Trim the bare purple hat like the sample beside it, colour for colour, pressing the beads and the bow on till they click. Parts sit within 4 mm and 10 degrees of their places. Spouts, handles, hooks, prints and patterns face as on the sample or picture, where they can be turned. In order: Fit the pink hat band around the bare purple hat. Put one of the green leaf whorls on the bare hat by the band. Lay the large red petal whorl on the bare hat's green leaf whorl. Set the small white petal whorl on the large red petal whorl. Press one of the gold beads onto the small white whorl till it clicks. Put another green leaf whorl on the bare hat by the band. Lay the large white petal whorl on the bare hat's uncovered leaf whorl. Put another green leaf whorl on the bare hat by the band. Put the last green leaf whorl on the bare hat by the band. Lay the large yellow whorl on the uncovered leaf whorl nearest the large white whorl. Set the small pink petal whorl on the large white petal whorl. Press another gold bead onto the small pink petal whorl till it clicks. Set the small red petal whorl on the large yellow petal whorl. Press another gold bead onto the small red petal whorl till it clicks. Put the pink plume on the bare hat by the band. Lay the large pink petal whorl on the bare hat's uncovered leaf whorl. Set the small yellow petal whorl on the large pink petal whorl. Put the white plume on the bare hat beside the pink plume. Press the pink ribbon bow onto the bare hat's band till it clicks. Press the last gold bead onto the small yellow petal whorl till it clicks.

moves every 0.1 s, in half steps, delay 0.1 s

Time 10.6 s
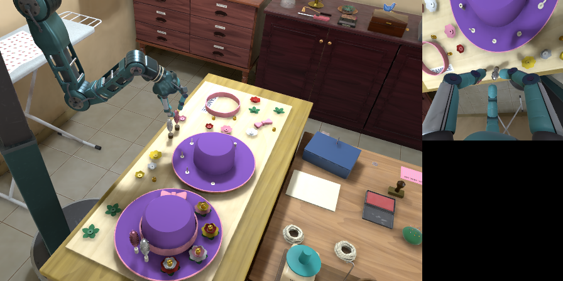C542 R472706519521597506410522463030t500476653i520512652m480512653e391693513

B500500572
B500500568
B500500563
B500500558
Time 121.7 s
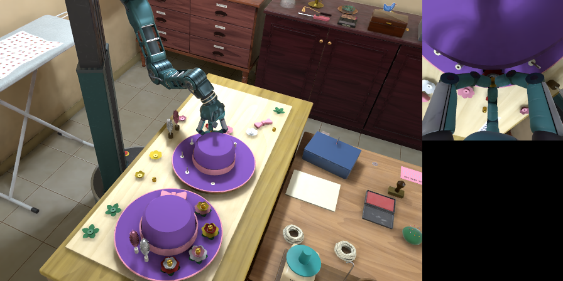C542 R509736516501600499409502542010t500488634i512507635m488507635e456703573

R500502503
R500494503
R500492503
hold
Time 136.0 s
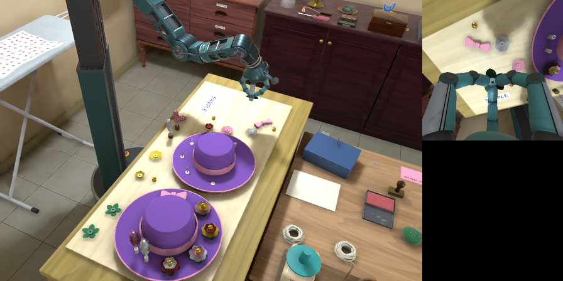C542 R547712546500600499404500473012t500486636i512507637m488507637e480676577

R410514437500506503500
R410514437500506503500
R410516437500508500500
R410516437500508500500
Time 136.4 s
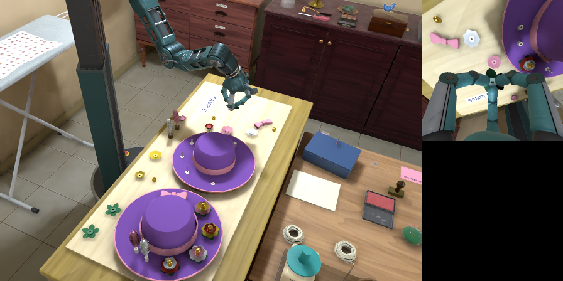C542 R527715533500600500402500478012t500486636i512507637m488507637e468683572

R410514437499508502500
R409514438500510503500
R410514437502510501500
R412514438500510500500
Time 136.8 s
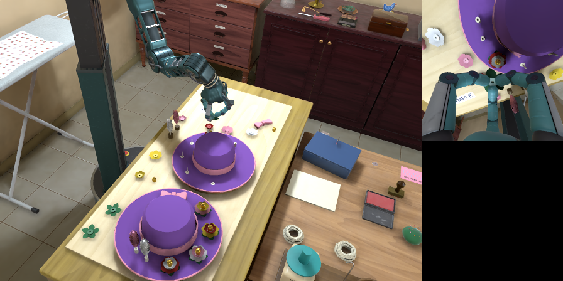C542 R505719518500600500401500485012t500486636i512507637m488507637e455686567

R416518442499510502500
R437526457
R462528474500504500500
R486520489
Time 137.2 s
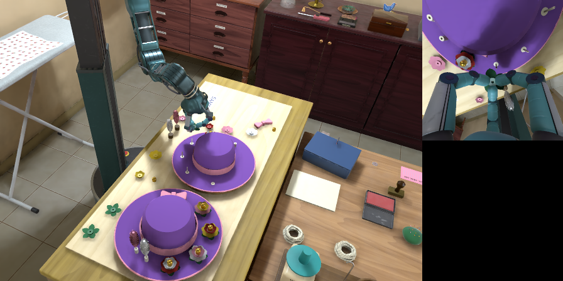C542 R491723509500600500400500490012t500486636i512507637m488507637e448687564

Rt500506495i494497495m506497495
hold
hold
hold
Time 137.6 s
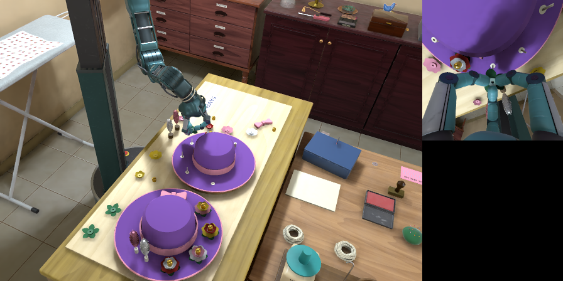C542 R490725508500600500400500491012t500486636i513507636m488507636e447687564

R499524502
R499546502
R500546500
R500534500
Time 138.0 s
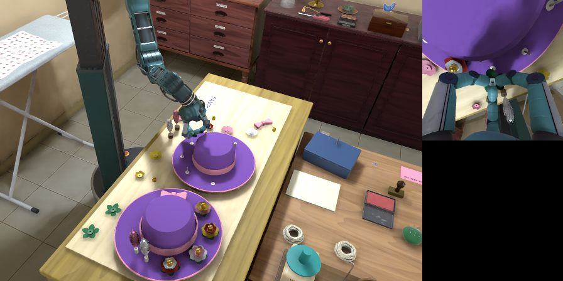C542 R490731508500600500400500491012t500486636i513507636m488507636e447688565

R500530500i494497496m506497496
R500530500
R499532502
R499532502
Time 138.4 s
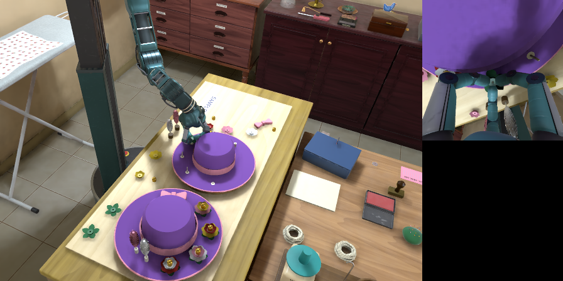C542 R490737508500600500400500491012t500486636i513507636m488507636e446689566

R499520502
hold
hold
hold
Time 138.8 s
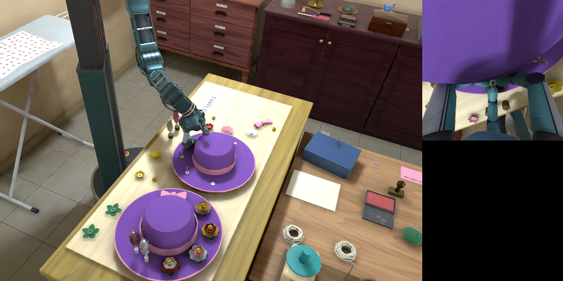C542 R490741508500600500400500491012t500486636i513507636m488507636e446689567

Rt500503498i497499498m503499498
Rt500500499i499500500m501500500
Rt500499500i501500500m499501500
Rt500498500i502501500m498501500
R500500500t500497500i503502500m497502500
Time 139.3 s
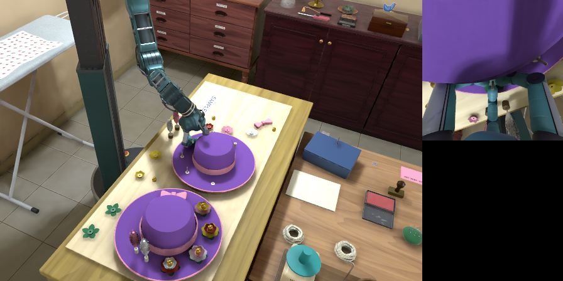C542 R490741508500600500400500491013t500485635i513507636m488507636e446689567

Rm497502500
Rt500498500
Rt500499501
R500488500
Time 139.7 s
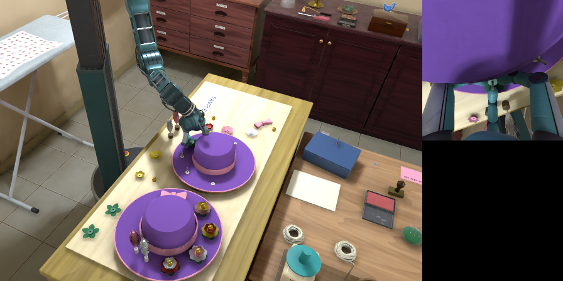C542 R490741508500600500400500491019t500482635i516509636m485509636e446689567

R500466500
R511442506
R532424514500504500500
R559426525500508500500
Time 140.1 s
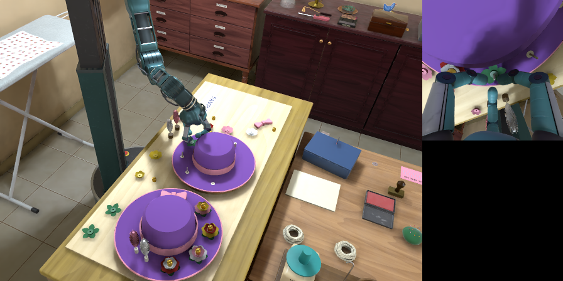C542 R492732509500600500400500491020t500482636i516509636m484509636e447689566

R579440535500512500500
R594468541502516501500
R600494543500516500500
R602516545500516500500
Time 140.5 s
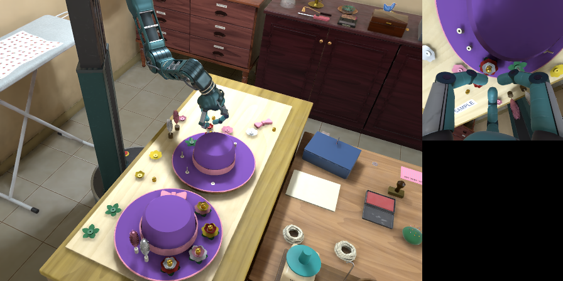C542 R509722516500600500400500501020t500482636i516509636m484509636e455686567

R599528545500518500500
R599534542498518499500
R599536542498518499500
R597536544498520499500
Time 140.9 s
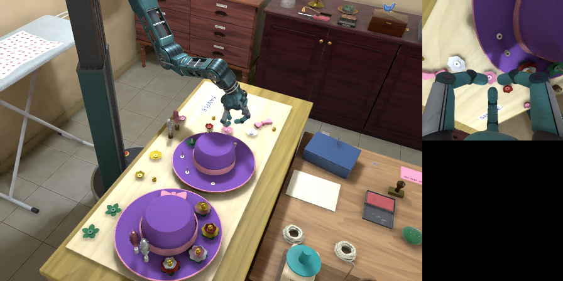C542 R531728525499600500401499514020t500482636i516509636m484509636e466684572

R596534543498520499500
R580536533498516499500
R553540523500512497500
R526532512
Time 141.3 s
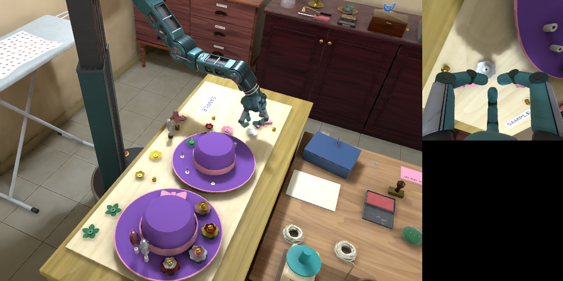C542 R550736533499600500404499527020t500482636i516509636m484509636e478677575

R506516502
hold
R498500499500500500500
hold
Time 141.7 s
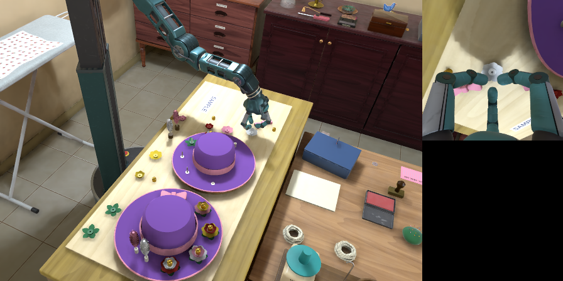C542 R552739534500600500404500528020t500482636i516509636m484509636e480675576

hold
hold
R501522498
R501542498
